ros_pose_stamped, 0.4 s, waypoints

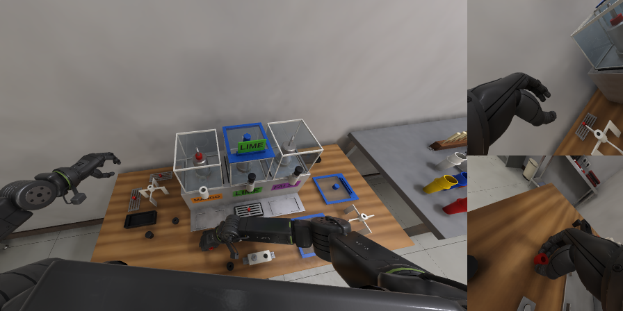R 231 112 8, 0 0 -100, -25 97 0, 18, tips 13 24 104, 20 54 105, 5 54 105, -8 34 51, -17 33 46. L 402 449 307, 41 -7 -91, -89 16 -42, 27, tips 12 -19 104, 20 -59 105, 5 -59 105, -8 -34 55, -18 -33 50. Base. Head 5 52. Camera 127 8 770, 62 5 -79, 8 -100 0
right_pose: {position: {x: 0.2310, y: 0.1120, z: 0.0077}, orientation: {x: 0.126, y: -0.992, z: -0.001, w: 0.000}}
right_gripper: {position: 0.0176}
right_thumb: {thumb_x: 0.0129, thumb_y: 0.0241, thumb_z: 0.1042}
right_index: {index_x: 0.0203, index_y: 0.0541, index_z: 0.1053}
right_middle: {middle_x: 0.0052, middle_y: 0.0545, middle_z: 0.1051}
right_ring: {ring_x: -0.0082, ring_y: 0.0341, ring_z: 0.0511}
right_little: {little_x: -0.0175, little_y: 0.0329, little_z: 0.0462}
left_pose: {position: {x: 0.4016, y: 0.4491, z: 0.3070}, orientation: {x: -0.628, y: 0.747, z: -0.165, w: 0.139}}
left_gripper: {position: 0.0275}
left_thumb: {thumb_x: 0.0121, thumb_y: -0.0191, thumb_z: 0.1042}
left_index: {index_x: 0.0197, index_y: -0.0593, index_z: 0.1054}
left_middle: {middle_x: 0.0051, middle_y: -0.0591, middle_z: 0.1049}
left_ring: {ring_x: -0.0084, ring_y: -0.0341, ring_z: 0.0555}
left_little: {little_x: -0.0181, little_y: -0.0331, little_z: 0.0496}
base: {forward: 0.0000, left: 0.0000, turn_left: 0.000}
head: {pan: 0.079, tilt: 0.904}

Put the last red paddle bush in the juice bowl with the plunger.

right_pose: {position: {x: 0.2314, y: 0.1097, z: 0.0219}, orientation: {x: 0.126, y: -0.992, z: -0.001, w: 0.000}}
right_gripper: {position: 0.0026}
right_thumb: {thumb_x: 0.0139, thumb_y: 0.0391, thumb_z: 0.1003}
right_index: {index_x: 0.0183, index_y: 0.0461, index_z: 0.1033}
right_middle: {middle_x: 0.0051, middle_y: 0.0477, middle_z: 0.1024}
right_ring: {ring_x: -0.0082, ring_y: 0.0341, ring_z: 0.0482}
right_little: {little_x: -0.0176, little_y: 0.0329, little_z: 0.0438}
left_thumb: {thumb_x: 0.0120, thumb_y: -0.0192, thumb_z: 0.1042}
left_index: {index_x: 0.0198, index_y: -0.0591, index_z: 0.1053}
left_ring: {ring_x: -0.0084, ring_y: -0.0341, ring_z: 0.0551}
left_little: {little_x: -0.0179, little_y: -0.0331, little_z: 0.0496}
